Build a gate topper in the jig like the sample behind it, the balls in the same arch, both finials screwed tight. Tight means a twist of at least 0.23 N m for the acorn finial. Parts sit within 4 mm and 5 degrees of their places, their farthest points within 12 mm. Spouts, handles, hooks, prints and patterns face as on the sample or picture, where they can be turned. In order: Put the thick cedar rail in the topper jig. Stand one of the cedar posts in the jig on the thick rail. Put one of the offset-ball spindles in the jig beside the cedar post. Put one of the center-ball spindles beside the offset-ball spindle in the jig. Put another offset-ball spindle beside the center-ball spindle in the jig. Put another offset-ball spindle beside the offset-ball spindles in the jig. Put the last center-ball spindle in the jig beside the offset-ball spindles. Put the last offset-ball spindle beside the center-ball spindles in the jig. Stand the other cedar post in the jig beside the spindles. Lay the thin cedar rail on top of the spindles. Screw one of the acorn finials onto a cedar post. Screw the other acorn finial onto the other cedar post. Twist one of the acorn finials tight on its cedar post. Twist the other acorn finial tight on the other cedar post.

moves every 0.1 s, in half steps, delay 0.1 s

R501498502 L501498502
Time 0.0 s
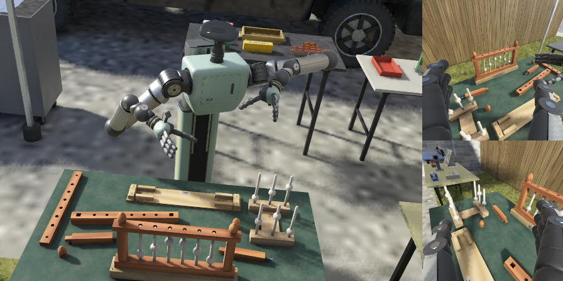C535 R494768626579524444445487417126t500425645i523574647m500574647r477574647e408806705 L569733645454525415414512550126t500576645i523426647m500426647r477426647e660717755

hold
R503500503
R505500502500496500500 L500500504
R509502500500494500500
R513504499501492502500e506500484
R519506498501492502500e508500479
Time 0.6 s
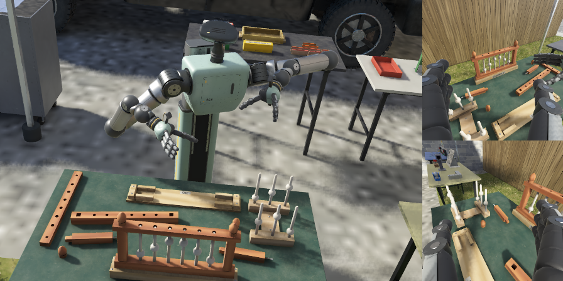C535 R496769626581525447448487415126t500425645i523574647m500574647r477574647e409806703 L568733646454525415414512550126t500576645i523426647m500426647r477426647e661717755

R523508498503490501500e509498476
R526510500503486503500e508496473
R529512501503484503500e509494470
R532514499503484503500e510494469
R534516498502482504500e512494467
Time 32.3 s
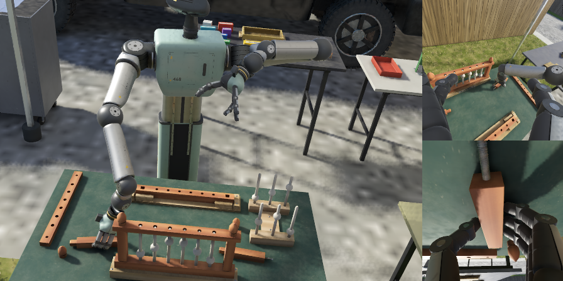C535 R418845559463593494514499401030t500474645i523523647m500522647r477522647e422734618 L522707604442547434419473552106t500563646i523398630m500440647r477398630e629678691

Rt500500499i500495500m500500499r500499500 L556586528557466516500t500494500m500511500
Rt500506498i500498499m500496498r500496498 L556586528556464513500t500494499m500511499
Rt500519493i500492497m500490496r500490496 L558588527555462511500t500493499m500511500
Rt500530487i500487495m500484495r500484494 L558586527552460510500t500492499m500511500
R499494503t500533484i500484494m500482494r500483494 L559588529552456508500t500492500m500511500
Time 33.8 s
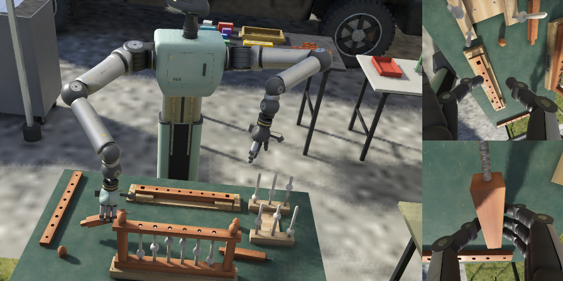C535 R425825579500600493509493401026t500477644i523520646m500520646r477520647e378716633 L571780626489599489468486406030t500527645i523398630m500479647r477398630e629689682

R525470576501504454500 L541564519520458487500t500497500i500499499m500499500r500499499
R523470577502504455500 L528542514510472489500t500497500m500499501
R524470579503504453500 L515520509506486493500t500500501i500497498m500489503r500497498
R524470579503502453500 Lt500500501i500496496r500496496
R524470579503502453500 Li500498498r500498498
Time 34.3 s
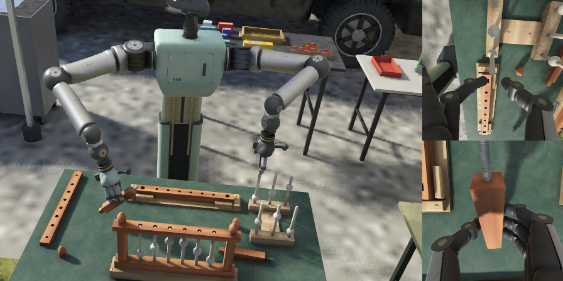C535 R433817599541591493502492400026t500477644i523520646m500520646r477520647e359716657 L579793629500600501496501400023t500523644i523400631m500482646r477400631e627691677

R525472576504502455500 Li500498498r500498498
R525472576504502455500
R525472576504502455500
R524472575504502455500
R524472579506502454500
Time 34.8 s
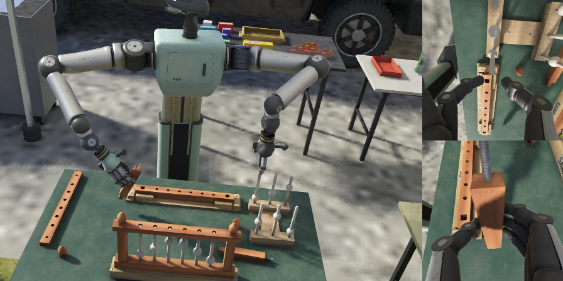C535 R441808620574567494497494400026t500477644i523520646m500520646r477520647e351714676 L579793629500600501496501400026t500523645i523397629m500479646r477397629e626691676

R525474576506500454500
R523478568504500459500
R515500548503500472500
R507520525502500486500 L501500502
R504518509
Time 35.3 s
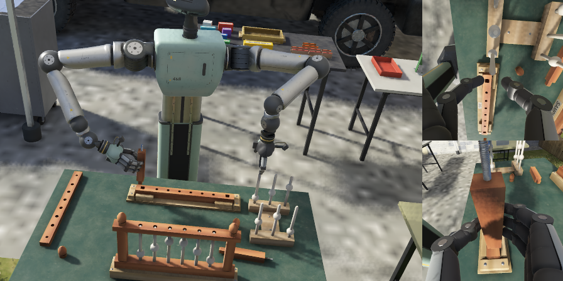C535 R447804636592539496496499400026t500477644i523520646m500520646r477520647e350715679 L579793629500600501495501400026t500523645i523397629m500479646r477397629e626691676

R502506504499500498500
hold
R502498504500500500500
hold
hold
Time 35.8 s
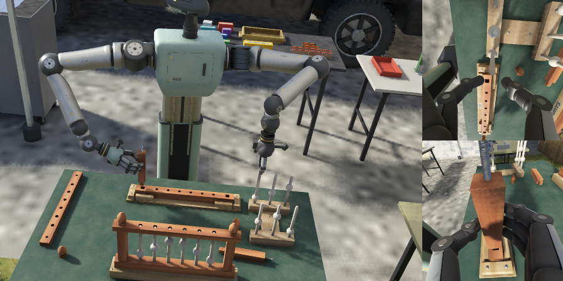C535 R447806637593537496496500400026t500477644i523520646m500520646r477520647e350716679 L579793629500600501495501400026t500523645i523397629m500479646r477397629e626691676

hold
R502498499 L501498502
hold
hold
hold
R501508502498502501500
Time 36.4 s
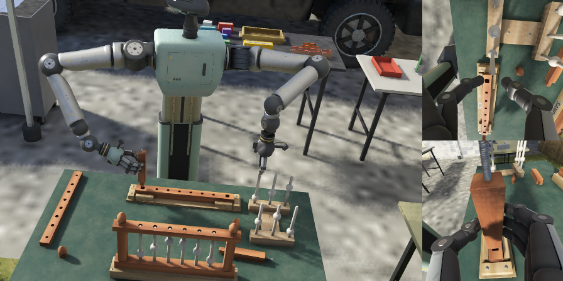C535 R447806636593537496496500400026t500477644i523520646m500520646r477520647e350716678 L579793629500600501495501400026t500523645i523397629m500479646r477397629e626691676

R503518501497504499500
R503522503
R502518504
R501516502
R501514502
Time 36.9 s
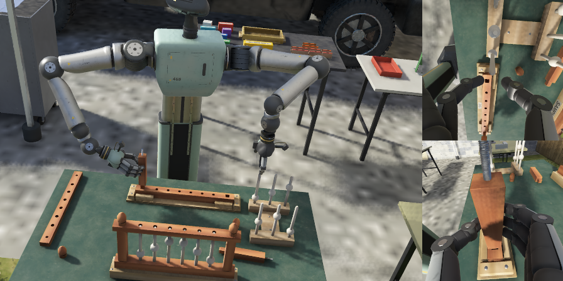C535 R448811636593537494494499400026t500477644i523520646m500520646r477520647e351719676 L579793629500600501495501400026t500523645i523397629m500479646r477397629e626691676

R501516502e506508484
R499520503t500530486i500483493r500482493e507508482
R499518503
R499512503 L501500502500498500500
hold
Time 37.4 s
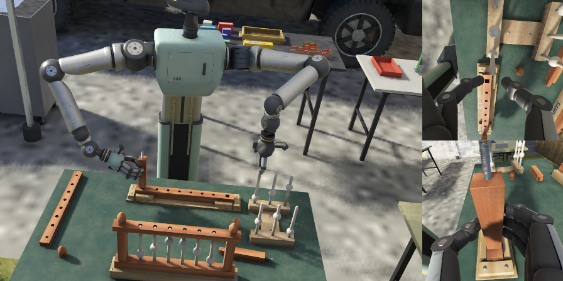C535 R448814636593536494494498400026t500477644i523520646m500520646r477520646e352720673 L579793629500600501496501400026t500523645i523397629m500479646r477397629e626691676

hold
R499512503
R499522503
R499526503
R501524502
